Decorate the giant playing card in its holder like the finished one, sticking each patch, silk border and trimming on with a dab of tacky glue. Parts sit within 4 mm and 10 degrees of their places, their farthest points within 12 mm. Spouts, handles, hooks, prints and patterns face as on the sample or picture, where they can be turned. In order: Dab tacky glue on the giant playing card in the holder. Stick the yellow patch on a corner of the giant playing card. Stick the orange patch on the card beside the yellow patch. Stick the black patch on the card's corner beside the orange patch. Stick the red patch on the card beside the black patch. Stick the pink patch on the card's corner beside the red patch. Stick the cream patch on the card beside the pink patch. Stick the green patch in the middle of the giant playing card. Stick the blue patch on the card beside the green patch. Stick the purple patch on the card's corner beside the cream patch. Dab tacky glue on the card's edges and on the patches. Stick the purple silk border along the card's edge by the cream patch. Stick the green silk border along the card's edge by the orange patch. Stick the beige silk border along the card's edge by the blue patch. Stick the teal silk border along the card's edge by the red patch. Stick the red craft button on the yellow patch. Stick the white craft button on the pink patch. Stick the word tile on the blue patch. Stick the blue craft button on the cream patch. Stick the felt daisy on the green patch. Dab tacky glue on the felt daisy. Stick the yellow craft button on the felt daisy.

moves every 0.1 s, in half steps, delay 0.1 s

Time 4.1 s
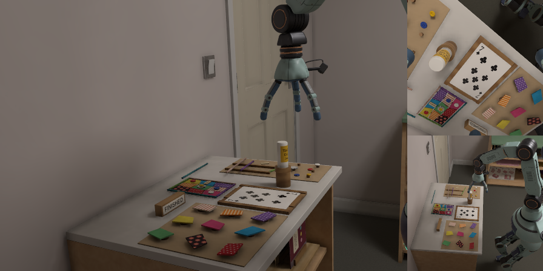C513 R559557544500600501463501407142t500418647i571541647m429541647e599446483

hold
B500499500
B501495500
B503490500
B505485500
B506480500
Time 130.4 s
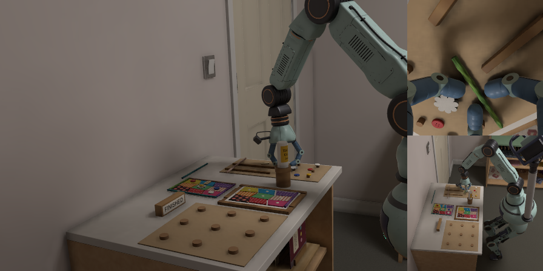C513 R564615603509599492526505596019t500482633i516509632m485509633e589485562

Rt500504500i496498500m505497500
Rt500504500i496498500m505497500
Rt500504500i496498500m505497500
Rt500504500i496498500m505497499
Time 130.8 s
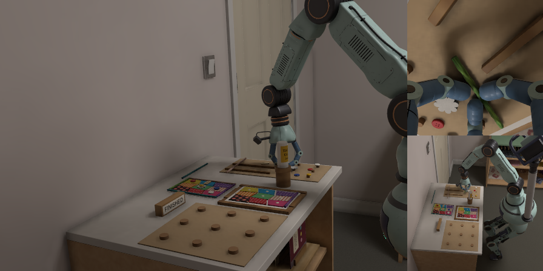C513 R564615603509599492526506596009t500487633i512506632m490506633e589485562

Rt500504500i500501500m505497499
Rt500505500m505497499
Rt500505500m505498500
Rt500505500
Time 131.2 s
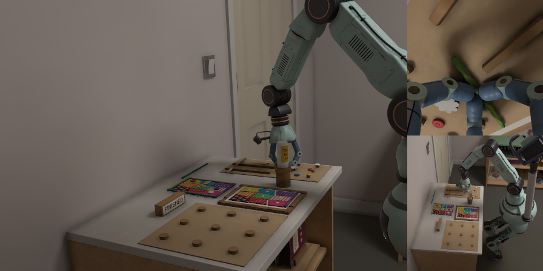C513 R564615603509599492526506596004t500491633i512507633m493503633e589485562

Rt500501499i499499500m502500499
Rt500501498i497498499m503499497
Rt500502498i496497499m504498497
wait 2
R500486500
R496468499
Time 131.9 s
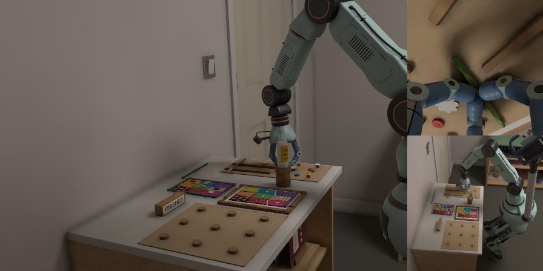C513 R564614603509599492526506596003t500491633i512507633m494503633e589484562

R487442488498498500500
R474428470498496500500
R449444441500492498500
R429474414500490498500i496498497
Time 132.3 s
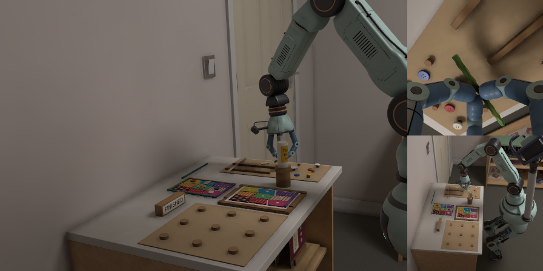C513 R559602599510599492524506597003t500492633i512507634m494503634e592478553

R420494403498488498500
R420500399498486500500
R418502399498486500500
R417502398498488500500
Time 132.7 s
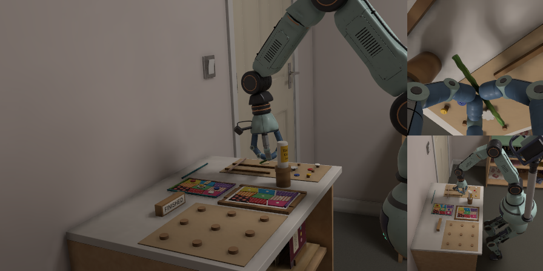C513 R543600578512599493515505599003t500491633i512507634m494503634e586478545

R418502399496488499500
R420504399496488499500
R422514403498488500500
R429528412498488500500
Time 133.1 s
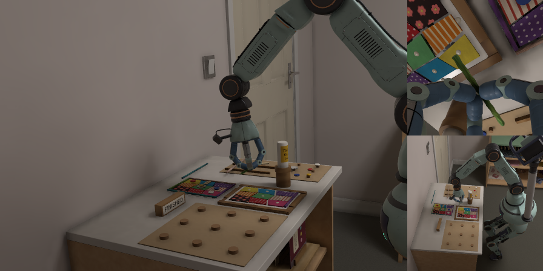C513 R525601556514599493506506600003t500492633i512507634m494503634e577482538

R453544443
R479554475498498500500
R493546493
R498530500
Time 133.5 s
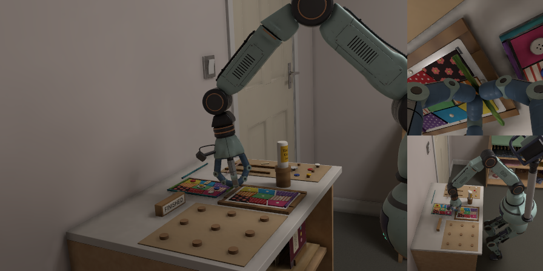C513 R517610545515599493501507600003t500492633i512507634m494503634e569489536

R500514500500500502500
hold
hold
Ri497498498
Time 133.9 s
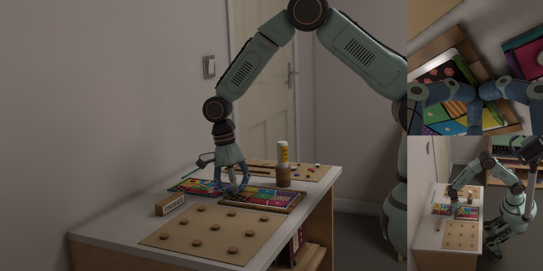C513 R517613545514599493501507600003t500491633i512507633m493503634e569490537

Rt500500499i499499499m501500498
Rt500494499i502501499m495504499
Rt500490500i504502500m491506499
Rt500491500i504503500m491506500
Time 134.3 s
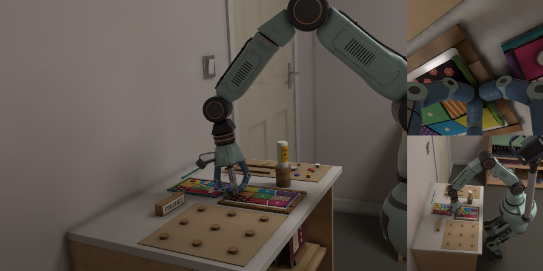C513 R517613545514599493501507600010t500487633i513507632m490506632e569490537

Rt500495500i503502500
hold
hold
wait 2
R500486500t500497500i503501501m498501500
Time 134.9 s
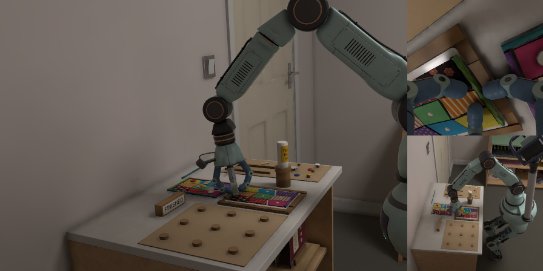C513 R517613545514599493501507600021t500482633i516509632m484509633e569490537

R497470504500498500500
R498448516500492502500i502501500
R502438534499486504500
R504452561501472508500
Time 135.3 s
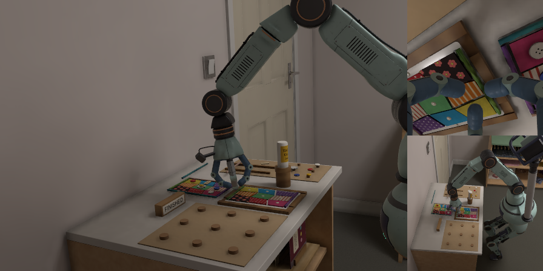C513 R516605548513599493497507600025t500479633i518510633m482510633e573485537

R507478586500460512500
R510494596500456512500
R511500598502454512500
R511500598504452513500
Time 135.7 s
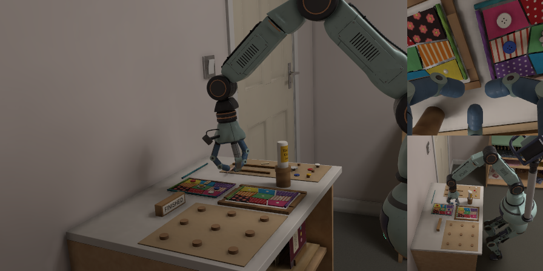C513 R518600566507600496468506595026t500479633i518510632m482510633e578484543

R512500596507454511500
R509500598507454511500
R509500598507454511500
R509500598509452511500
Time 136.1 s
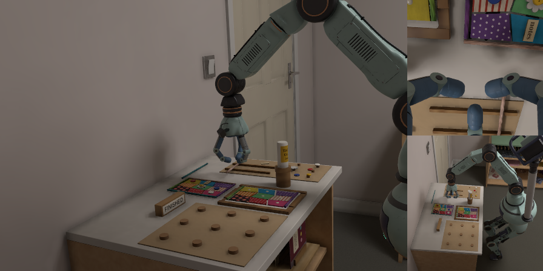C513 R520600587499600501438499578026t500479633i518510632m482510633e580485550

R510502596511452509500
R510504590511456509500
R509508582509462507500
R505518555507474505500
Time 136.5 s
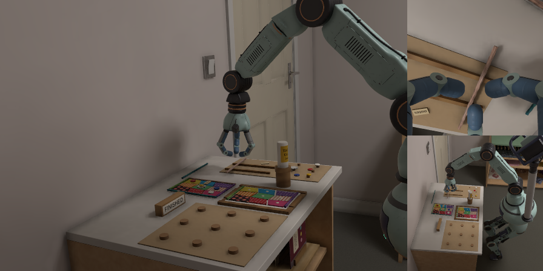C513 R522601608491599505416489553026t500479633i518510632m482510633e581488558

R501530526504488503500
R501522508502496500500
hold
hold
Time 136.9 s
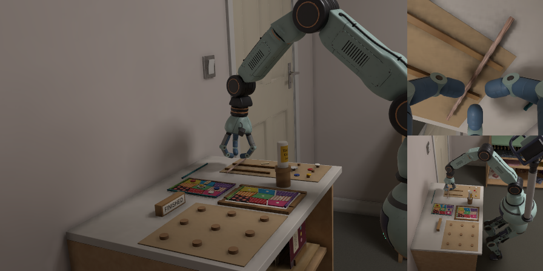C513 R522605613489599506412487545026t500479633i518510632m482510633e580491561

hold
hold
hold
R496518501500498500500
R494534503
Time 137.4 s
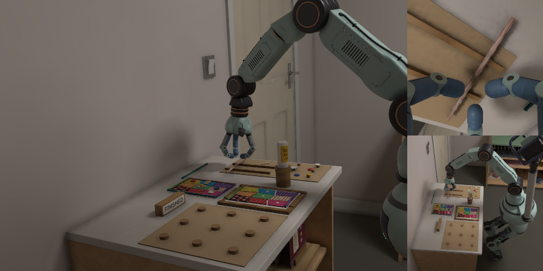C513 R522605613489599507412487545026t500479633i518510632m482510633e580490561

R494538503
R496530501
R498518502
hold
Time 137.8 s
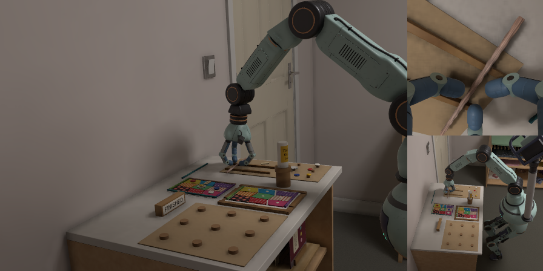C513 R521613614489599506411487544026t500479633i518510632m482510633e577495563

hold
hold
Rt500506500i496498500m505497500
hold
Ri496498500
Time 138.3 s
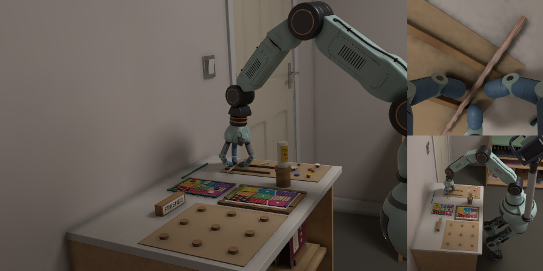C513 R521613614489599506411487544019t500483633i516509633m485509633e577495563

Rt500504500i496498500m505497499
Rt500504500i496498500m505497499
Rt500504500i496498500m505497500
Rt500504500i496497500m504498500
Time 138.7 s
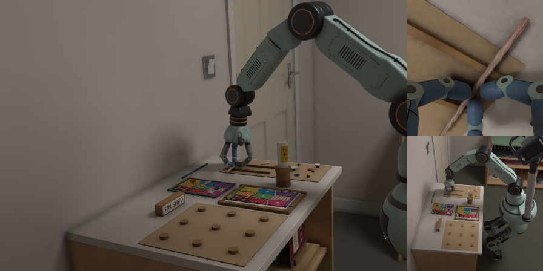C513 R521613614489599506411487544009t500487633i512507633m490506633e577495563

Rt500499500i496497500m504497500
Ri495497499m505497499
Ri495497499m505497499
Ri495497499m504497499
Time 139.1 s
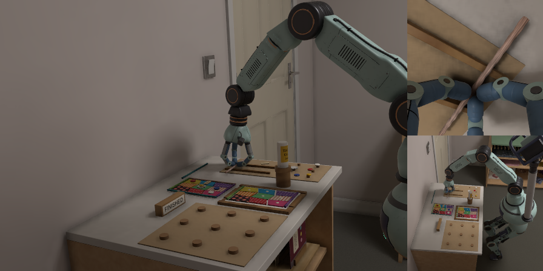C513 R521613614489599507411487544005t500486633i508505633m493504633e577495563

Rt500502499i499499499m501499499
Rt500503498i498499498m502498497
Rm503498497
Ri498498498
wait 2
R502486498
R503468496
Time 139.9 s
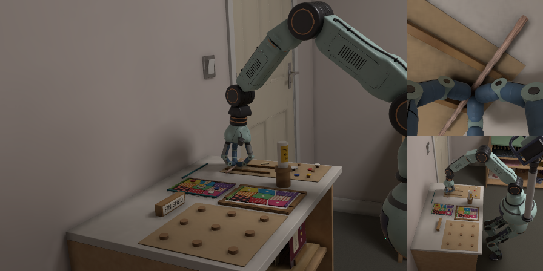C513 R521612614489599506411487544004t500486633i507505633m493504633e577494563

R500446482500510500500
R499436462498522500500
R495452431496536497500
R492480410496548497500
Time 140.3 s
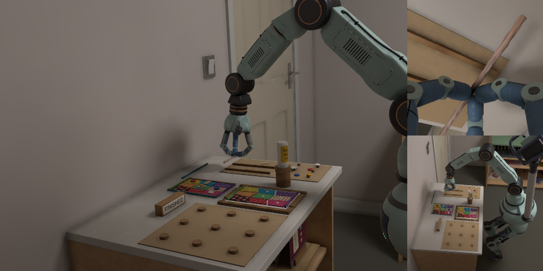C513 R521601608489599507417487554004t500486633i507505633m493504633e580489558

R489496402496556497500
R489502400496558497500
R489502402498556498500
R491500400498558498500
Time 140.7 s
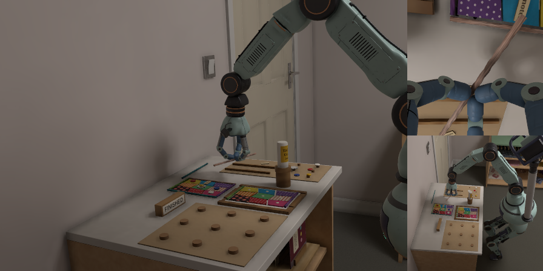C513 R519600587494599508445490583004t500486633i507505633m493504633e581483548

R495500402498558498500
R504500408500560498500
R523502416500562500500
R544502427500564500500
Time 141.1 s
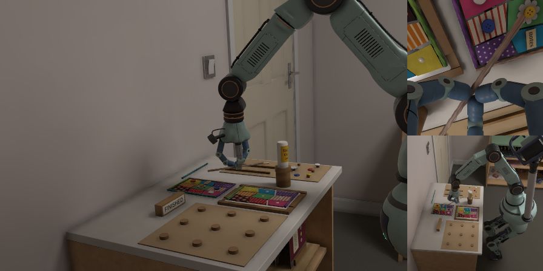C513 R520600564500599510491490599004t500486633i507505633m493504633e582479537

R568500442502562498500
R584504459502560498500
R585518469502554500500
R574532477502546500500
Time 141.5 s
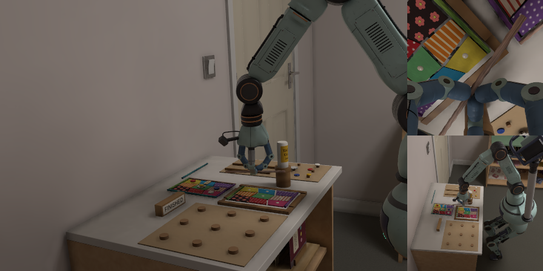C513 R537602554504599511534488593004t500486633i507505633m493504633e589474533

R546544486502530498500
R519548492
R504538497
R500522500500500500500
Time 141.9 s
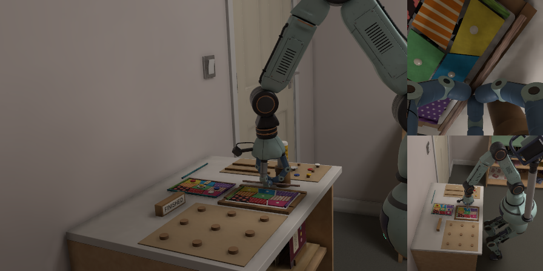C513 R543611552506599511546487588004t500486633i507505633m493504633e586476534

R498510498
R496504497
R498502498
hold
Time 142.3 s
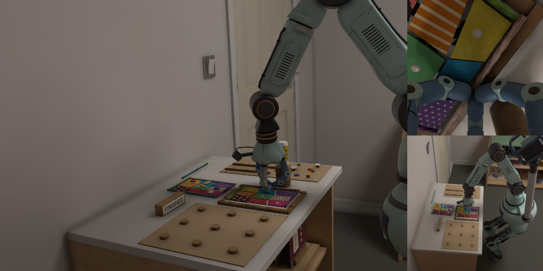C513 R543613551506599512546487588004t500486633i507505633m493504633e585476534

hold
hold
R498490502500502500500
R496484503
R496492503500502500500
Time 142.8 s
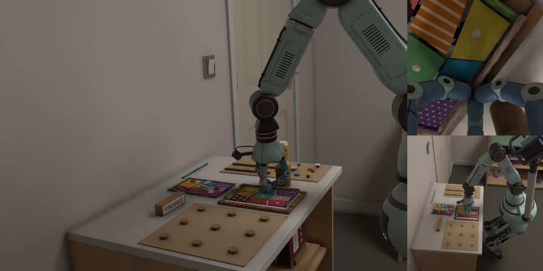C513 R542611551506599512547487588004t500486633i507505633m493504633e585476534

R496504503500504500500
R496510501
R498508500
R498506498
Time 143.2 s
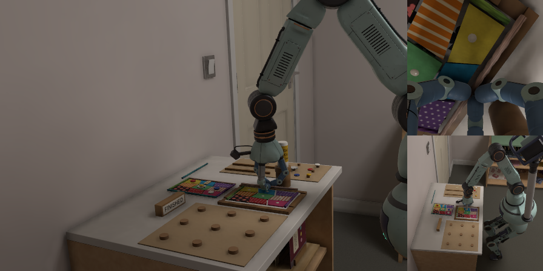C513 R542612552506599511548487587004t500486633i507505633m493504633e584477534

hold
R498500498
hold
hold
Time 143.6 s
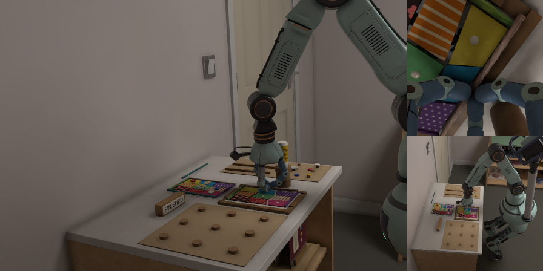C513 R541612551506599511548487587004t500486633i507505633m493504633e584477534

hold
Rt500502499i499499499m502499498
Rt500499499i503501499m497501499
Rt500496500i507504500m492504500
Rt500495500i509505500m490505500
hold
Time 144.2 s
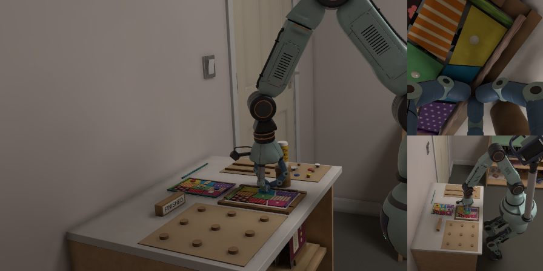C513 R541612551506599511548487587011t500484632i511506632m490506632e584477534

hold
hold
hold
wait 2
R500488498t500498500i502501500m498501500
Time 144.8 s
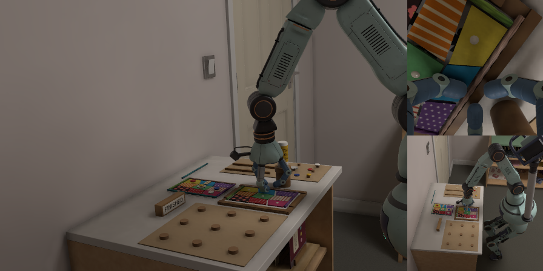C513 R541612551506599511548487587022t500481633i517510632m483510633e584477534

R498472498500498500500
R486450502500492500500
R468438510498484500500
R445454523496470499500
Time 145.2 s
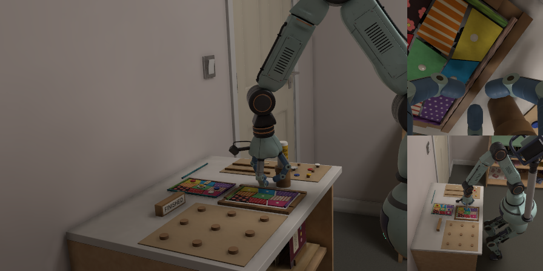C513 R539605552505599512545487589026t500479633i518510632m482510633e589474533

R425478535496458499500
R416496543496452499500
R417502550498448502500
R424504559498448502500
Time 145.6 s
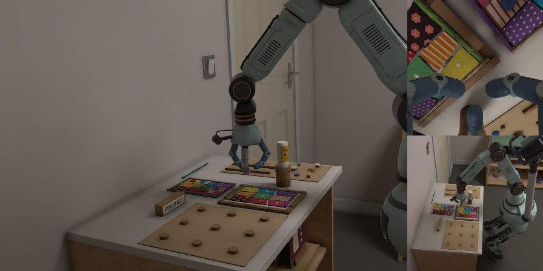C513 R523600559503599510515490598026t500479633i518511632m482511633e582479536

R429502565500448502500
R432504570500450502500
R434504572500450502500
R436504572500450502500
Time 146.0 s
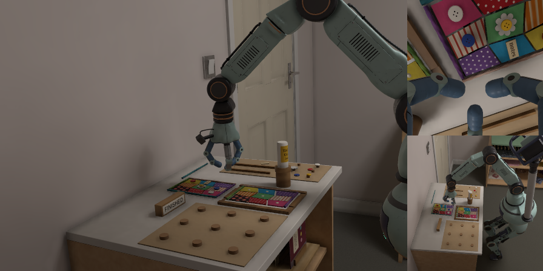C513 R508601573499600509477491597026t500479633i518511632m482511633e573488543

R438504575501450504500
R443506579501448504500
R449504580502448502500
R457502585504448503500
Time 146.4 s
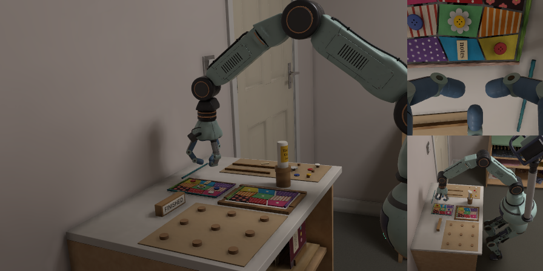C513 R496602588495600508447490584026t500479633i518511632m482511633e567496550

R465502586503450504500
R473504583503454504500
R480508574504460503500
R487520551504474503500
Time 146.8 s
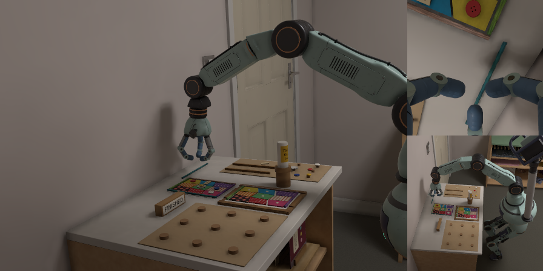C513 R487603608490599507418488556026t500479633i518511632m482511633e562511562

R493530525502488502500
R497522508
R500508500502498500500
hold
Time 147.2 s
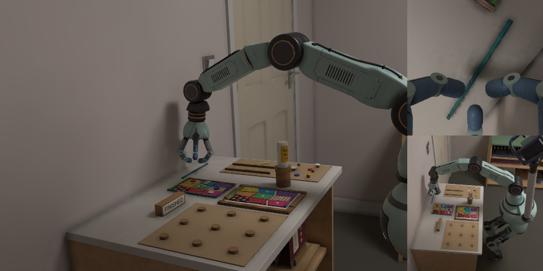C513 R486607613489599507414487549026t500479633i518511632m482511633e561515564

R500500500500500500500
hold
R500500500
hold
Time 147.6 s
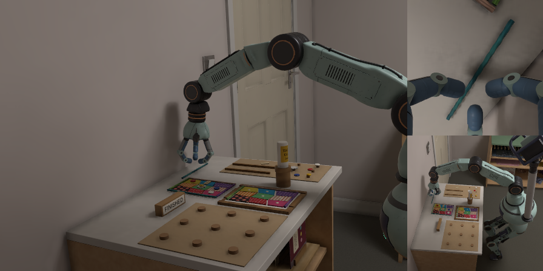C513 R486607613489599507413487548026t500479633i518511632m482511633e561515564

hold
hold
R498500500
hold
hold
